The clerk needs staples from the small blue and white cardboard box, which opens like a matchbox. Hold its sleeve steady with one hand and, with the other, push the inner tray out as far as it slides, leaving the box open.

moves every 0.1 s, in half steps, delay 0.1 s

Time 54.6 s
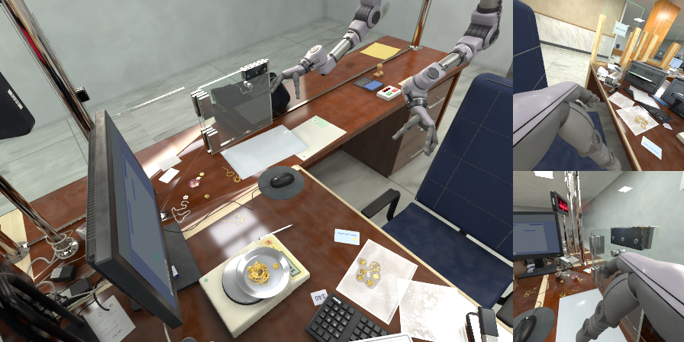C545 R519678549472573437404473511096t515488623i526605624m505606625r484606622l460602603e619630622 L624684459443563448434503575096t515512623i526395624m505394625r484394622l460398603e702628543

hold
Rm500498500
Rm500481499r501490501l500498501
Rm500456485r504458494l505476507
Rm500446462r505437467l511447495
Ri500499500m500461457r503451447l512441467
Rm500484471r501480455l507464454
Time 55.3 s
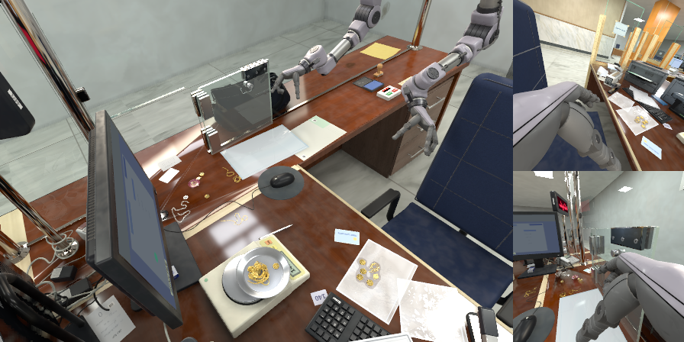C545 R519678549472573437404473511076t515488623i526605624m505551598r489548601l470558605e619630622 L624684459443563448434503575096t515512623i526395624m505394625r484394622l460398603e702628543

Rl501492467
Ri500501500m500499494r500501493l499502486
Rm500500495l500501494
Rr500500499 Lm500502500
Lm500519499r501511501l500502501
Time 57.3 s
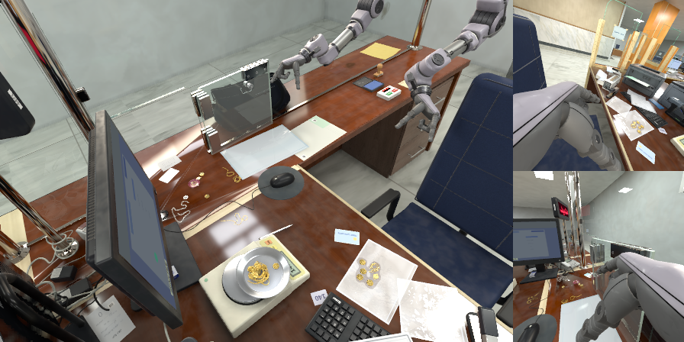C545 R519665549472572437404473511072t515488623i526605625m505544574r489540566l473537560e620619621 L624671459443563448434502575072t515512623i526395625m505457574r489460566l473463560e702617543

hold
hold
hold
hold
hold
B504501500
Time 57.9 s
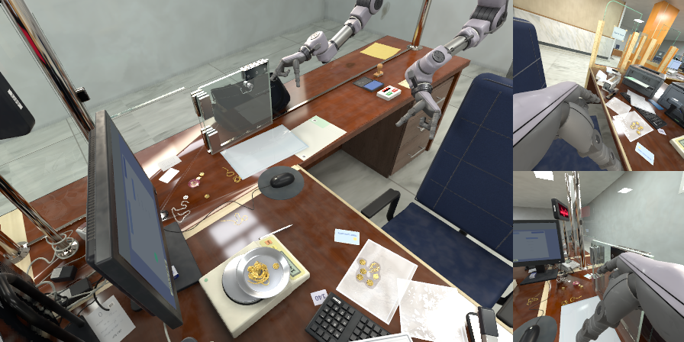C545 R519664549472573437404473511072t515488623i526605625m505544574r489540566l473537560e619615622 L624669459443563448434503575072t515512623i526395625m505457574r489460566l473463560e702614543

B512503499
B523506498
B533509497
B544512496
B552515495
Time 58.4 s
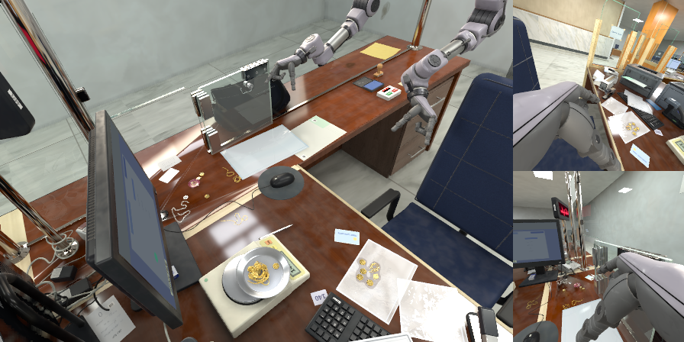C545 R512664542472573437404473511072t515488623i526605625m505544574r489540566l473537560e613615615 L617669450443563448434503576072t515512623i526395625m505457574r489460566l473463560e696614536

B558516495
B561517494
B564518494
B566518494
B563517494
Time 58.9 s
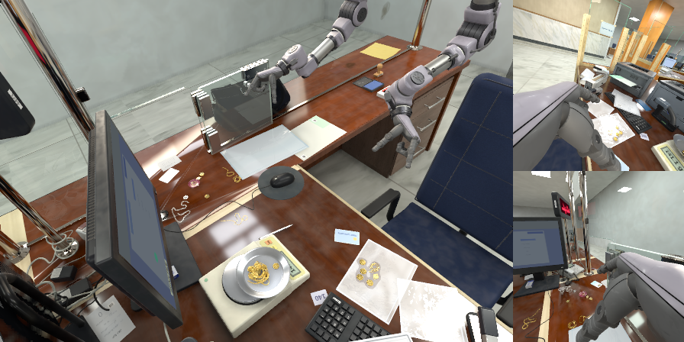C545 R490664518471572438405473513072t515488623i526605625m505544574r489540566l473537560e594615591 L593669425442563449436503577072t515512623i526395625m505457574r489460566l473463560e675614510

B560516494
B555516495
B549514496
B540511497
B531508497
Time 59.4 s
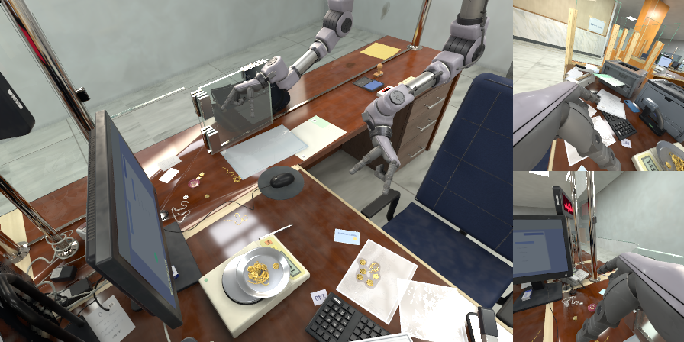C545 R470664497470573438405473515072t515488623i526605625m505544574r489540566l473537560e574615567 L571669402441563450438503578072t515512623i526395625m505457574r489460566l473463560e654614484

B520506498
B509503499
hold
hold
hold
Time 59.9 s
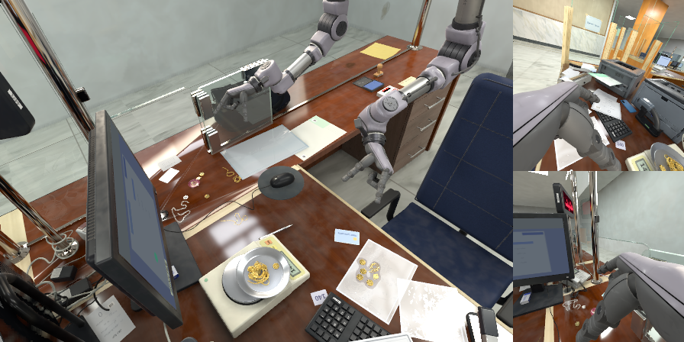C545 R465664493469573439405473515072t515488623i526605625m505544574r489540566l473537560e568615560 L565669397440563451438503578072t515512623i526395625m505457574r489460566l473463560e647614476

hold
hold
R490512539516516500500t500501500i500499500 L504496501496504502500
R486524567530526502500t500504501i500496501 L510492504492508503500
R510526543532502507500t500507501i499493501 L522488511488516505500
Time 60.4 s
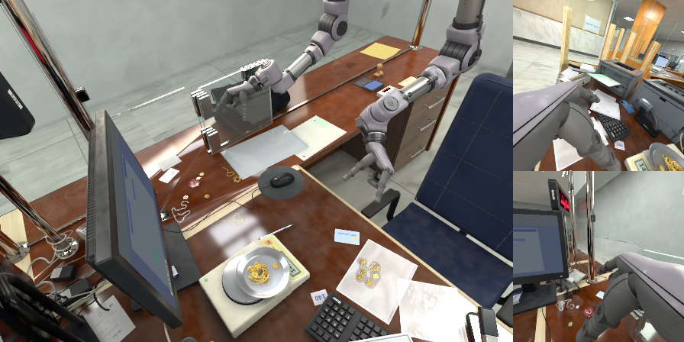C545 R463665498465577446406471520070t515489623i526604625m505544574r489540566l473537560e568615560 L565668397439562451439504579072t515512623i526395625m505457574r489460566l473463560e648613477

R537520495528468511500t500508501i499493501 L527482518485526508500
R552520474526452513500t500507500i500494500 L529478528484532510500
R559518472525448514500t500504501i500497501 L526476537484536510500
R557516478523448513500t500514501i499487501m500500498r500500498l500500498e519500517 L525478541486536509500
R554514481519454514500t500502500i500499500m500500501r500500501l500501500e526498504 L527480539489532506500
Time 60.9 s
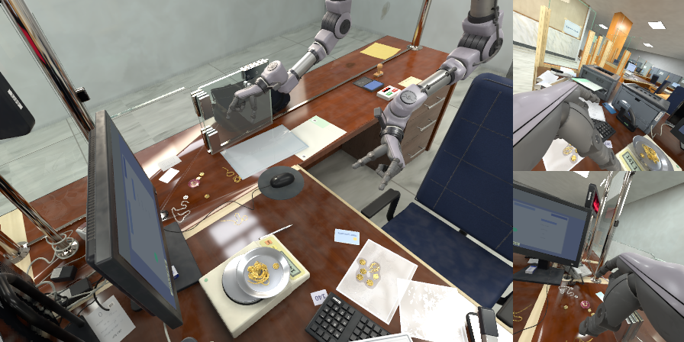C545 R474671497470585457410460483055t515499625i525594626m505544574r489540566l473537559e572615565 L571663404423551461461511591072t515512623i526395625m505457574r489460566l473463560e662609481

R547508483515460516500t500508500i500493500m500500499r500500499l500500499 L525480535493526505500
R542506489512464516500t500493499i501506499m500500501r500500501l500500501 L523482531495522503500
R540506490512466516500 L525484532495524503500
R557508489514454523500 L529480552497536503500
R580506485518438534500 L535474579500550503500
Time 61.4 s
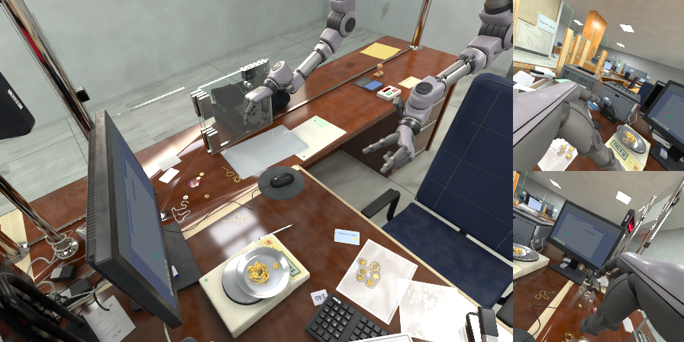C545 R487673493473587459430453447054t515500624i525593626m505543574r489540566l473538559e577615567 L578658415414546479485516598072t515512623i526395625m505457574r489460566l473463560e676602483

R578512502525442541500 L521472594504558501500
R561520522531452546500 L499472601507564498500
R545526534536462550500 L469462595504568501500
R538526539537466552500 L451450592502576507500
R543520533533462550500 L450450578500580503500
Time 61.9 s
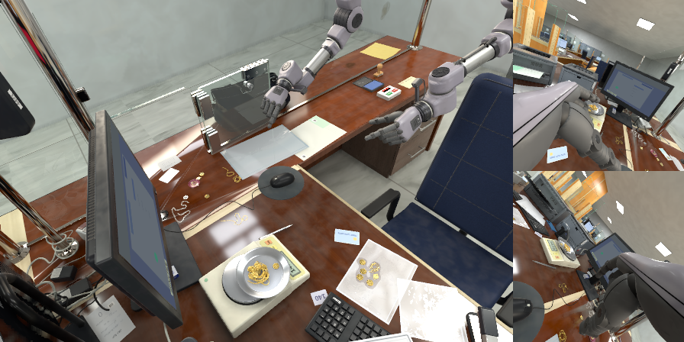C545 R503678498455583467481455412055t515499624i525594626m505543574r489540566l473538559e585613573 L578650442416546529539513591072t515512623i526395625m505457574r489460566l473463560e690591483

R552510522524454551500 L461458556498578493500
R556500515517452550500 L482478532499568477500
R557496511516454549500 L504492514494560465500
R553494509513458546500 L514500499491548462500
R542494510508466536500 L515500492491534471500
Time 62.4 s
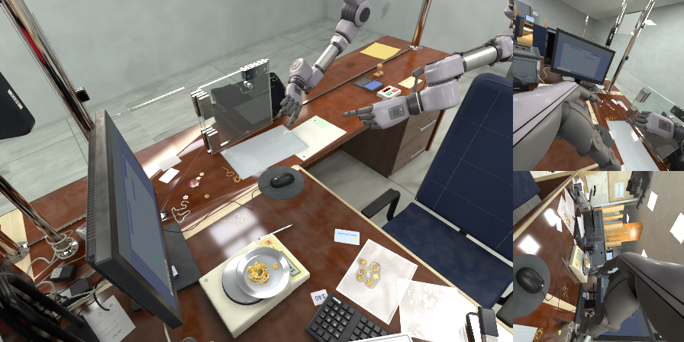C545 R518678503434562458539480410055t515499624i525594626m505543574r489540566l473538559e595610580 L576644454463560571588499547071t515512623i526395625m505457574r489460566l473463560e686595467

R529494507503476527500 L511498491492522479500
R517496502501486517500 L507498493493512486500
R510498501501492508500 L504500496497506492500
hold
hold
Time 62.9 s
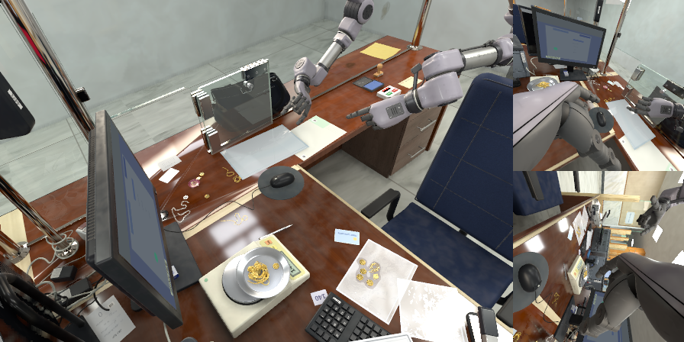C545 R522677503431553450552488416055t515499624i525594626m505543574r489540566l473538559e597609582 L578644453478566572592490537071t515512623i526395625m505457574r489460566l473463560e684596462

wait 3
B502501500
B507503500
R499500499 B514505499
L499498499 B522508499
B529511498
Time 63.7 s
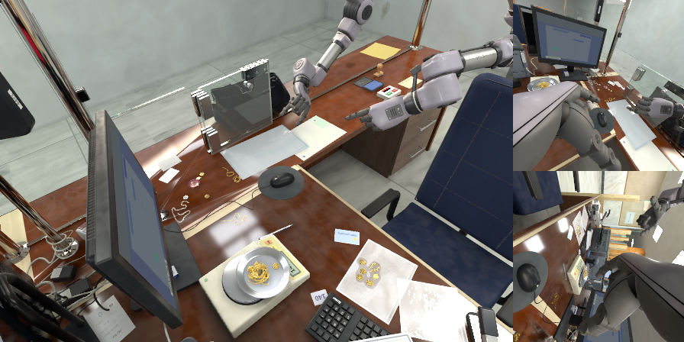C545 R521677501431553450552488415055t515499624i525594626m505543574r489540566l473538559e595609579 L577644450478566572592490537071t515512623i526395625m505457574r489460566l473463560e682596459

B535514498
B542516498
B548518498
B552520497
B555522497
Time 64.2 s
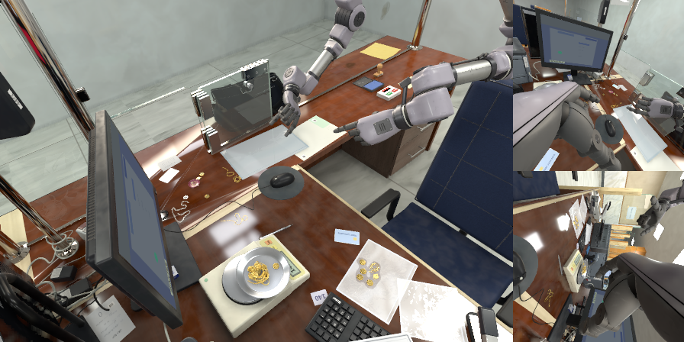C545 R508677484431553451552488415055t515499624i525594626m505543574r489540566l473538559e583609562 L564644434479566572592490537071t515512623i526395625m505457574r489460566l473463560e669596442

B561524497
B563524497
B566525497
B567525497
B569526496
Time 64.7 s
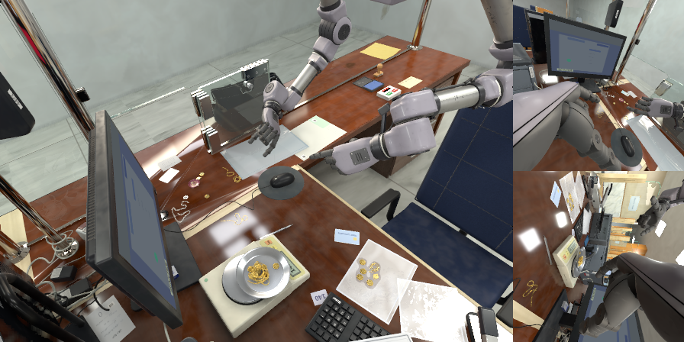C545 R487677457430553451551488415055t515499624i525594626m505543574r489540566l473538559e563609535 L542644406480566572593490536071t515512623i526395625m505457574r489460566l473463560e648596413

B568526496
B569527496
B566525497
B565525497
B562524497
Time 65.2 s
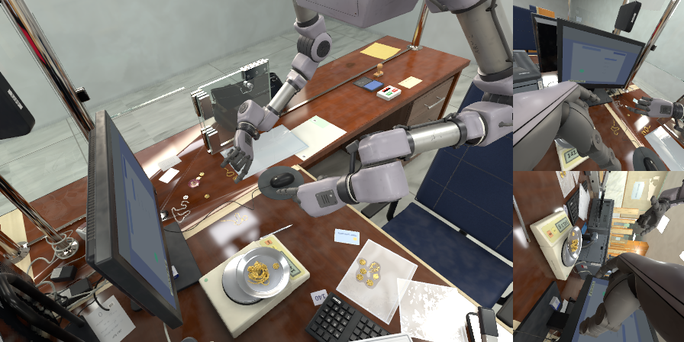C545 R464677428430553452549488414055t515499624i525594626m505543574r489540566l473538559e541609504 L518644375481566572593490534071t515512623i526395625m505457574r489460566l473463560e624596381

B559523497
B554521497
B550519497
B545517498
B539515498
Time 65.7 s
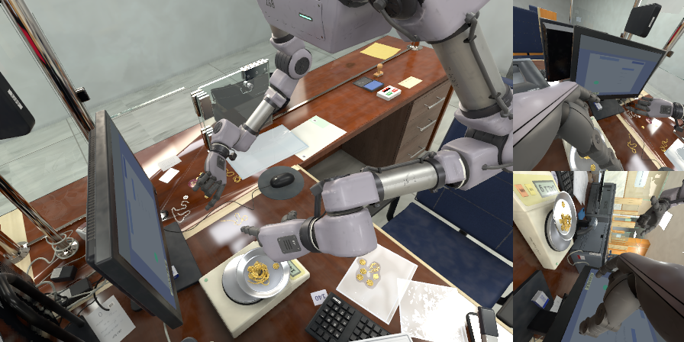C545 R443677403429553453548488413055t515499624i525594626m505543574r489540566l473538559e521609478 L497644350481566573594490533071t515512623i526395625m505457574r489460566l473463560e604596355

B532513498
B525510499
B519507499
B512504499
hold
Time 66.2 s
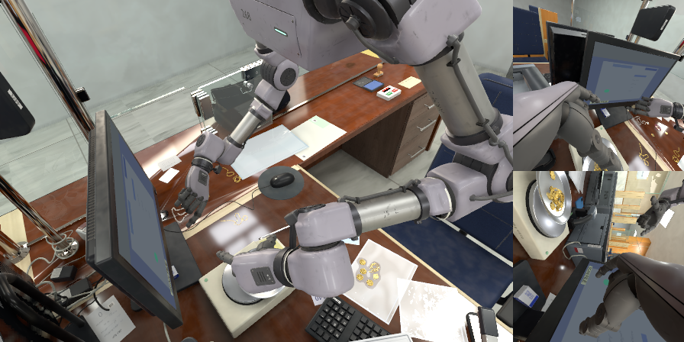C545 R432677389429553453548488413055t515499624i525594626m505543574r489540566l473538559e511609465 L486644336482566573594490533071t515512623i526395625m505457574r489460566l473463560e593596340

hold
hold
hold
hold
hold
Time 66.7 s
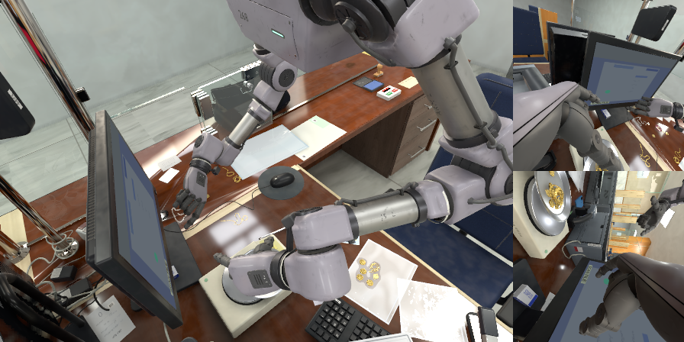C545 R432677389429553454548488413055t515499624i525594626m505543574r489540566l473538559e510609464 L486644336482566573594490533071t515512623i526395625m505457574r489460566l473463560e592596340

hold
R500506500e500506500 L500506500e500506500
R500518500e500518500 L500518500e500518500
R500532500e500532500 L500532500e500532500
R500542500e499540499 L500542500e499542501
R500552500e496544496 L500552500e496546504
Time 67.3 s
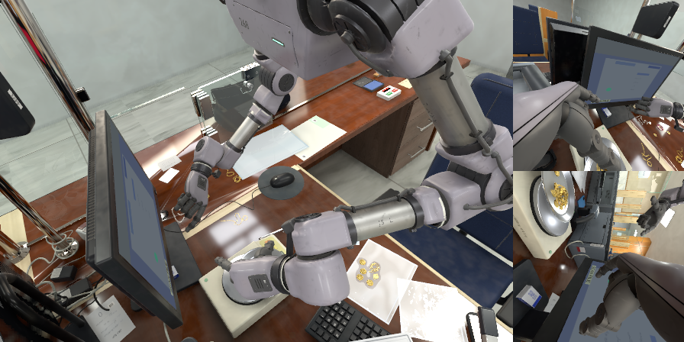C545 R432682389429553454548488413055t515499624i525594626m505543574r489540566l473538559e510613464 L485649336482566573594490533071t515512623i526395625m505457574r489460566l473463560e592600340

R500550500e496544496 L500550500e496546504
R500546500e499544499 L500546500e499544501
R500542500e500542500 L500542500e500544500
R500542500e500542500 L500542500e500542500
R500538500e501540501 L500538500e501540499
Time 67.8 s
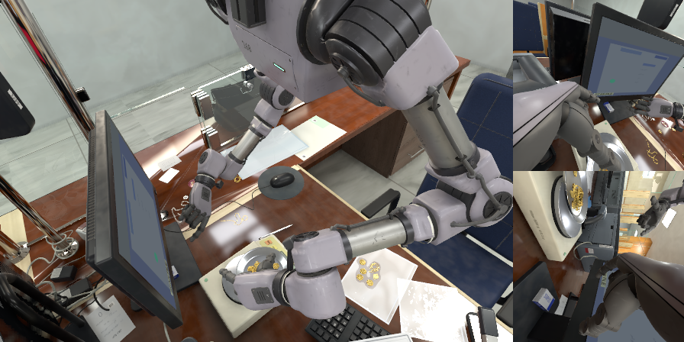C545 R432694389429553454548488413055t515499624i525594626m505543574r489540566l473538559e509624463 L486662336482566573594490533071t515512623i526395625m505457574r489460566l473463560e591612340

R500538500e501540501 L500538500e501540499
R500540500e501540501 L500540500e500540500
R500542500e500542500 L500542500e499542501
R500544500e500544500 L500544500e499544501
R500542500e500542500 L500542500e500542500
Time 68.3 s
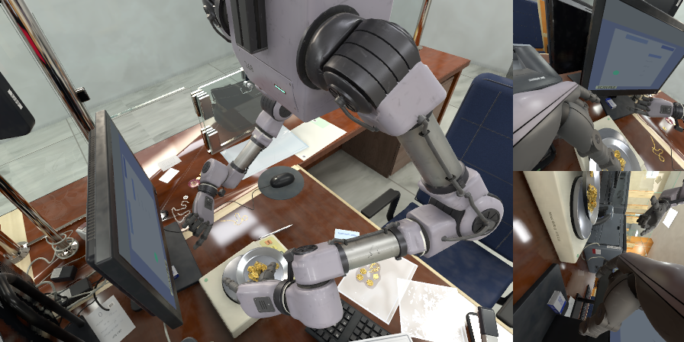C545 R432705389429553454548488413055t515499624i525594626m505543574r489540566l473538559e510635463 L485673336482566573594490533071t515512623i526395625m505457574r489460566l473463560e591623340

R500540500e501540501 L500538500e501540499
R500538500e501540501 L500538500e501540499
R500532500e504540504 L500532500e504538496
R500522500e505530507 L500522500e505528494
hold
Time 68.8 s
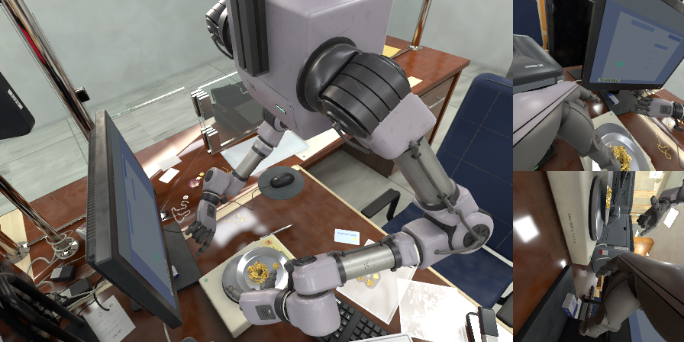C545 R432715389429553454548488413055t515499624i525594626m505543574r489540566l473538559e510646463 L485682336482566573594490533071t515512623i526395625m505457574r489460566l473463560e591634340

hold
hold
hold
hold
R496504496t500503500i500499500
R490510491t500506500i500495500
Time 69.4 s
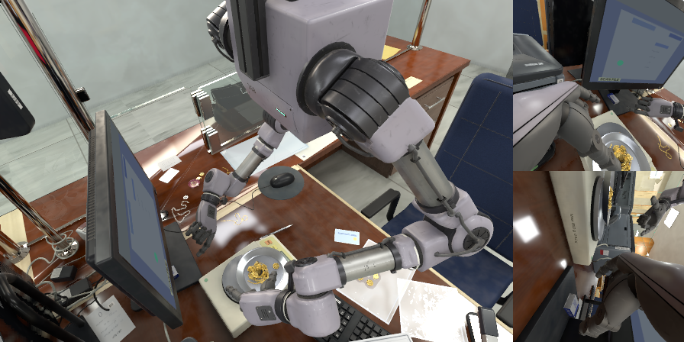C545 R432716389429553454548488413055t515499624i525594626m505543574r489540566l473538559e510648464 L485683336482566573594490533071t515512623i526395625m505457574r489460566l473463560e592635340

R478518480i499492500
R469526472t500505500i500496500
R462532464t500505500i500496500
R458538460t500505500i500497500
R456538459t500514500i499486499m500500498r500500498l500500498
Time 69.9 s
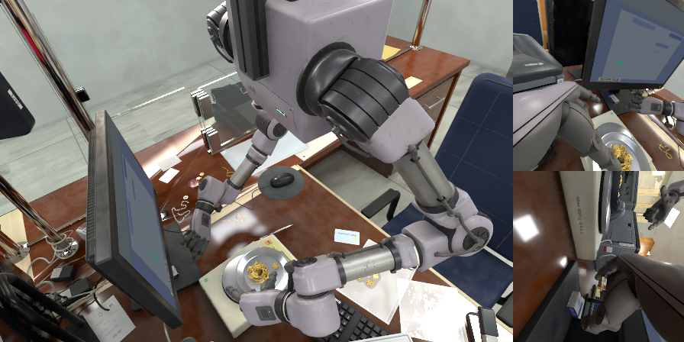C545 R426721383429553453548488413044t515506624i524587626m505543574r489540566l473538559e502651457 L485683336482566573594490533071t515512623i526395625m505457574r489460566l473463560e592635340

R458536463t500501500i500499500m500501500r500501500l500499500
R464532471503502500500t500497500m500500501r500500501l500500501
R470528476m500500501r500500501l500500501
R478522480
R482518484
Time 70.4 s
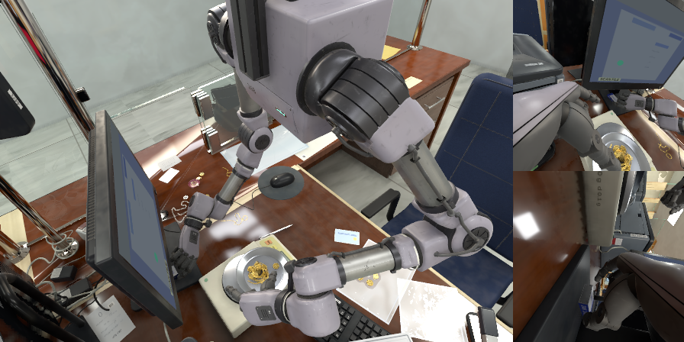C545 R415730374428553454547489413040t515509624i524584626m505544574r489540566l473537560e488654446 L485683336482566573594490533071t515512623i526395625m505457574r489460566l473463560e592635340

R488512489
R494508495
R499504499
hold
hold
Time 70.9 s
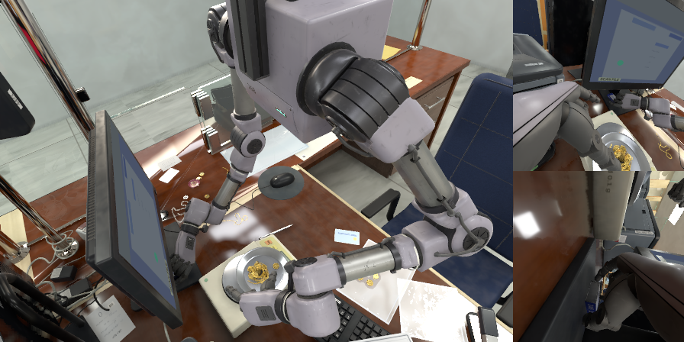C545 R412733372428553455547489413041t515509624i524584626m505544574r489540566l473537560e483654442 L485683336482566573594490533071t515512623i526395625m505457574r489460566l473463560e592635340

Rt500505500i500497500
Rt500508500i500494500
Rt500511500i499491500
Rt500510500i499490500
Rt500508500i499489500
Rt500507500i500494500
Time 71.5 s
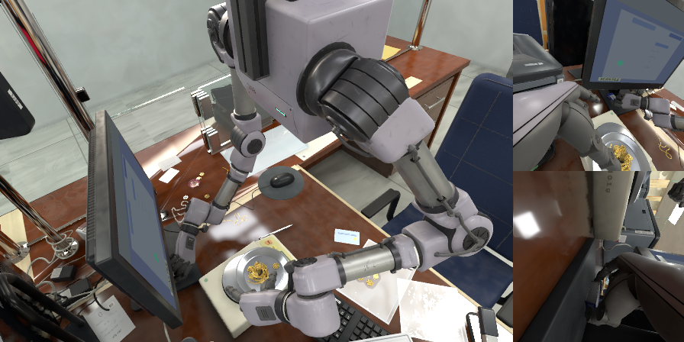C545 R412733372428553455547489413025t515519624i523575626m505544574r489540566l473537560e483654442 L485683336482566573594490533071t515512623i526395625m505457574r489460566l473463560e592635340

Rt500498500i500498500
Rt500504499i499493498m500500499r500500499l500500499
Rt501510498i499488497m500500497r500500497l500500497
Rt501514497i499486496
Rt502514497m500500497r500500497l500500497
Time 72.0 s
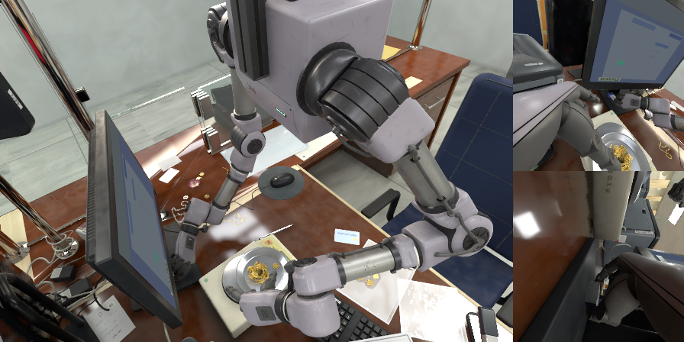C545 R412733372428553455547489413021t515521624i522569626m505544573r489540565l473537558e483654442 L485683336482566573594490533071t515512623i526395625m505457574r489460566l473463560e592635340

Rt502516496i499486496m500500497r500500497
Rt503515497m500500497r500500497l500500498
Rm500500497r500500497l500500498
R500498500
R501494501m500500497r500501497l500501498
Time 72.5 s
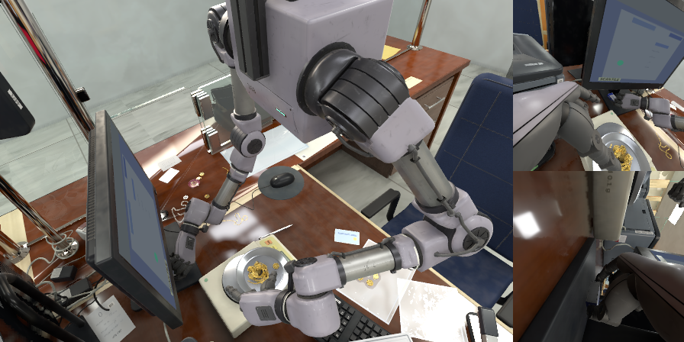C545 R412733372428553455547489413019t514522624i522569625m505544568r489540560l473537554e483654442 L485683336482566573594490533071t515512623i526395625m505457574r489460566l473463560e592635340

R506488505
R513480512m500500497r500501498l500501498
R524472518
R533466526500498500500m500501498r500501499l500501499
R540456533499494501500 L500500500501502501500
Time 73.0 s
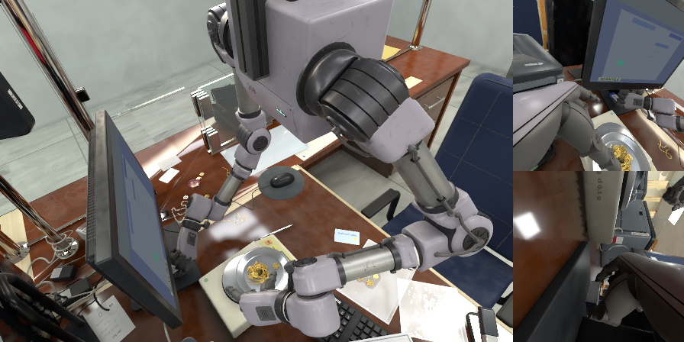C545 R415729374428553455547489412019t514522624i522569625m505544564r488542557l473539552e489654446 L485683336482566573594490533071t515512623i526395625m505457574r489460566l473463560e592635340

R545448540499488501500 L500498503504502501500
R548442542499480499500 L498494506511506502500
R546436541499474499500 L495490512519510503500
R545430537499468501500 L492488512524514506500
R547428528499464501500 L494486513529516507500
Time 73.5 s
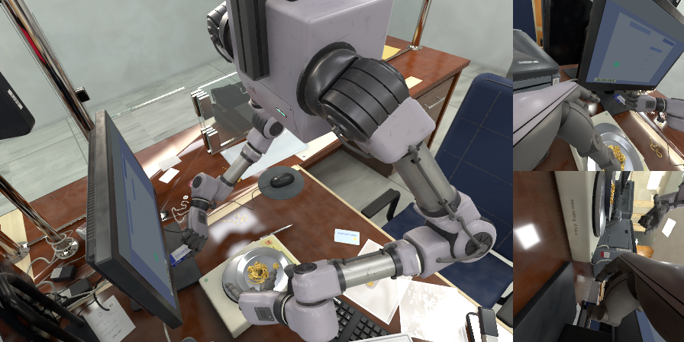C545 R427715384435554446558489419020t514522624i522569625m505545563r488542556l472539551e501651463 L485681337484560579595489528071t515512623i526395625m505457574r489460566l473463560e591635335

R554428518499462499500 L494484516532518509500
R556428506499462499500 L493484517532520509500
R557428502497462500500 L493484517533520508500
R558426498497462500500 L491482519533520508500
R556428496500462500500 L493484517532518507500
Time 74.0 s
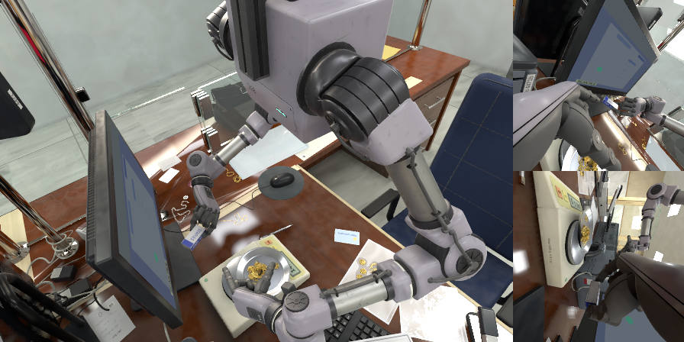C545 R443695387456553427581489443020t514522624i522569625m505545563r488542556l472539551e504647477 L484676342496534594599491508071t515512623i526395625m505457574r489460566l473463560e583638329

R558426495500462500500 L493484517532518507500
R558426495499462499500 L491486522532518507500
R558428495499462499500 L492488527529516507500
R552434495499464499500 L495490533520512504500
R545442494499468499500 L496492541513508503500
